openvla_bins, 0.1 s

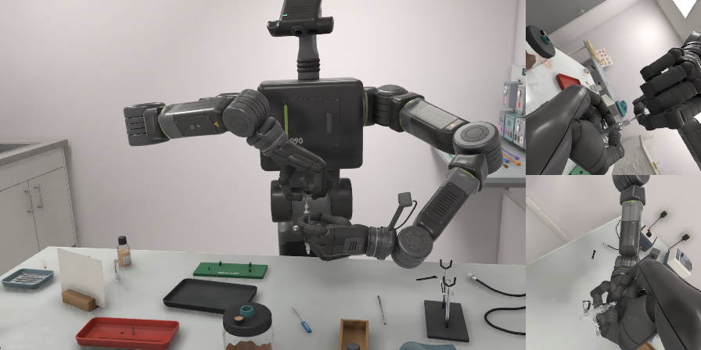R 90 55 971, 9 96 28, 99 -10 3, 7, tips 17 31 107, 18 63 108, 6 43 74, -10 40 66, -21 39 59. L 82 87 988, -71 -34 61, 69 -22 68, 0, tips 18 -36 106, 19 -55 108, 7 -45 62, -11 -43 55, -23 -42 51. Base. Camera 502, -4 -97 -24

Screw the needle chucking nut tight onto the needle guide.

129 128 128 127 90 117 18 128 128 128 128 128 128 128 128 128 128 128 128 128 128 128 128 128 128 128 128 128 0 128 128 128 128 128 128 128 128 128 128 128 128 128 128 128 128 128 128
